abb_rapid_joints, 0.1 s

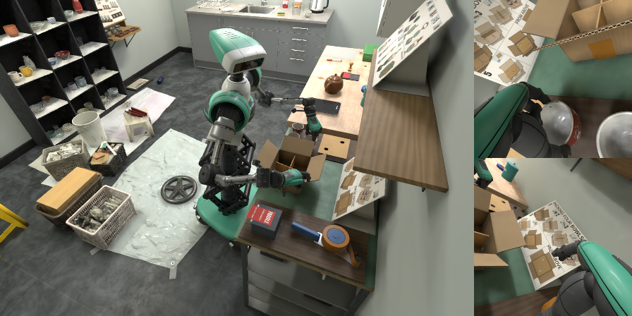R joints -11 46 55 107 98 -88 -47, 420 -473 1088, 29 20 -94, 74 58 35, 96, tips 15 -12 123, 24 105 125, 6 106 125, -10 40 66, -21 39 60. L joints 26 29 -27 109 54 -78 -26, 506 88 913, 0 0 -100, -46 89 0, 43, tips 16 -9 125, 15 -90 126, 6 -44 65, -10 -41 57, -21 -40 52. Torso joints 321. Base. Camera 360 -1239 1930, -17 72 -67, 98 20 -4
T_ROB_R: MoveAbsJ [-11.0,46.2,54.8,106.6,98.1,-88.4,-47.5], vmax, fine, tool0;
T_ROB_R: g_MoveTo 96.0;
T_ROB_R: Set_thumb [15.1,-12.3,122.8];
T_ROB_R: Set_index [24.2,105.1,124.5];
T_ROB_R: Set_middle [6.5,106.4,125.2];
T_ROB_R: Set_ring [-9.6,40.1,66.0];
T_ROB_R: Set_little [-21.4,39.0,59.8];
T_ROB_L: MoveAbsJ [26.3,29.4,-26.8,109.1,54.1,-78.0,-26.4], vmax, fine, tool0;
T_ROB_L: g_MoveTo 43.4;
T_ROB_L: Set_thumb [15.6,-8.6,124.6];
T_ROB_L: Set_index [15.3,-90.1,125.9];
T_ROB_L: Set_middle [6.1,-43.8,64.8];
T_ROB_L: Set_ring [-9.5,-40.5,57.4];
T_ROB_L: Set_little [-21.3,-40.3,52.4];
Set_torso [321.0];
Set_base [0.0,0.0,0.0];

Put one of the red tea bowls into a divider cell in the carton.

T_ROB_R: MoveAbsJ [-11.0,46.0,54.8,106.5,98.2,-88.4,-47.9], vmax, fine, tool0;
T_ROB_R: Set_thumb [14.9,-12.2,122.7];
T_ROB_R: Set_index [24.1,105.3,124.6];
T_ROB_R: Set_middle [6.4,106.6,124.9];
T_ROB_R: Set_ring [-9.6,40.1,66.1];
T_ROB_R: Set_little [-21.0,39.1,59.2];
T_ROB_L: MoveAbsJ [30.0,29.5,-25.9,111.7,55.9,-83.1,-23.1], vmax, fine, tool0;
T_ROB_L: g_MoveTo 28.9;
T_ROB_L: Set_thumb [16.1,-21.3,123.7];
T_ROB_L: Set_index [15.8,-78.3,126.2];
T_ROB_L: Set_middle [6.1,-44.7,62.8];
T_ROB_L: Set_ring [-10.5,-41.5,56.4];
T_ROB_L: Set_little [-21.2,-40.8,51.1];
